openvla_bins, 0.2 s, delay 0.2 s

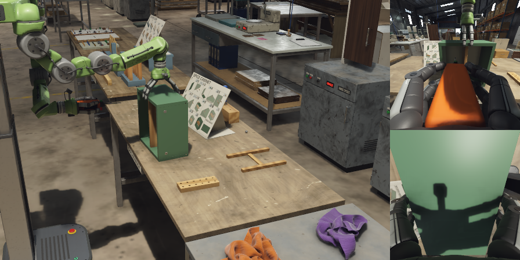R -171 -173 2225, 1 92 39, -90 17 -39, 126, tips 19 -87 138, 18 85 139, -18 85 139, -18 -87 138. L -489 -126 2163, 91 -11 40, 41 37 -83, 34, tips 19 26 146, 18 -24 146, -18 -25 146, -18 26 146. Base. Camera 988, 0 -92 -39

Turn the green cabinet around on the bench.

126 125 134 128 105 119 255 128 128 128 128 128 128 128 128 128 128 128 128 128 128 128 128 128 128 39 128 128 128 128 128 128 128 128 128 128 128 128 128 128 128
